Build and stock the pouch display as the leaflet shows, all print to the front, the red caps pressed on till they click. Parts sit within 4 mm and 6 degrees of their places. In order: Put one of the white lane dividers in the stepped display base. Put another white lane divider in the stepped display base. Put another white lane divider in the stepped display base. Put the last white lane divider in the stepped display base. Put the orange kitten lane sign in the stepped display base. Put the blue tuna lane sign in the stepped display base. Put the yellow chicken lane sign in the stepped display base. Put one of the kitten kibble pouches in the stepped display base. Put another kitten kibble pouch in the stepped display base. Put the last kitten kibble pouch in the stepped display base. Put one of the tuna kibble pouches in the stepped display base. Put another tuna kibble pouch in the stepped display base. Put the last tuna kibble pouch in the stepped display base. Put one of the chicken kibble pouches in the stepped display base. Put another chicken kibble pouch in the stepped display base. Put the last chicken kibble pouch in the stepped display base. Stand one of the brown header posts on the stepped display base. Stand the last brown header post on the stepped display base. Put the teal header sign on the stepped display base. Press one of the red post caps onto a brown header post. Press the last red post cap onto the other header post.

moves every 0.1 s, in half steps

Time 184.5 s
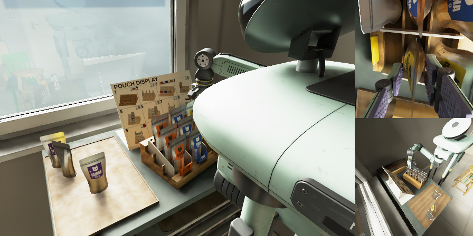C528 R526610447500600498426501567031e604573409

R500484500503506500500e499482492
R498480499503508500500
R500484500500506500500
R500490500500504500500
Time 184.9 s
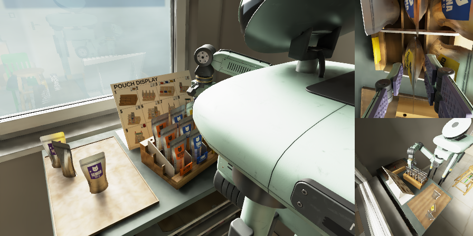C528 R526607447500600500429500570031e603570408

hold
hold
hold
R500494500
R500484500
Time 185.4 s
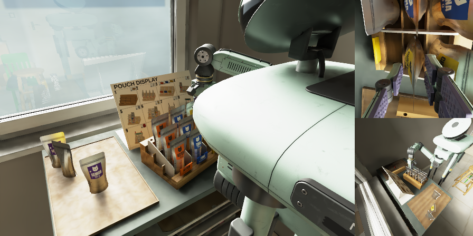C528 R526606447500600500429500571031e603569408

R500468500
R498452499503498500500
R490428497512490501500
R473404493525478503500
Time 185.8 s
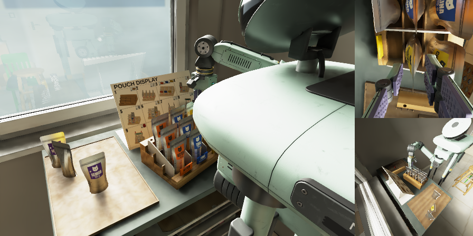C528 R525597447500600503428498569031e601565407

R447404484529464504500e474472508
R423424476528454503500
R402450471513450499500
R393470467496448495500
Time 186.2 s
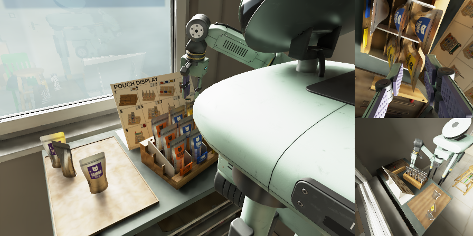C528 R511580443494598519411486543031e593560411

R388488463484450491500e400476556
R389500462478450489500e391482554
R389506462481450489500e387490549
R388512460485448489500e384498544
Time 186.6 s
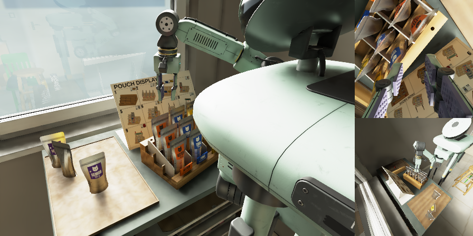C528 R488579435497600505401497510031e571556422

R387520462492448494500e390504536
R388522463497450498500e396508528
R390524464499450502500e397510522
R391524463499450502500e399514516
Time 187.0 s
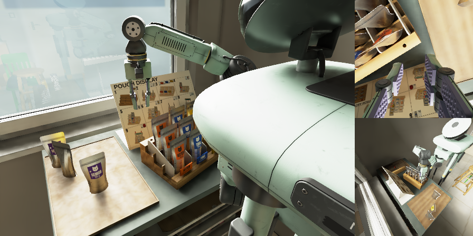C528 R466583427501600500403501474031e548557428

R390526464500448503500e396516511
R390528464502448501500e396518503
R390528464502450501500e394518497
R390526464500450503500e397520489
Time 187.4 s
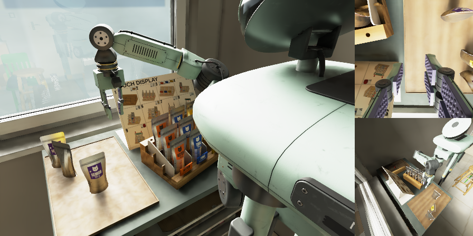C528 R443588419501600500419501441031e526560428

R387526465500448503500e393522481
R389530466500448503500e394524475
R392530465500450503500e398522467
R393530467500452503500e401522460
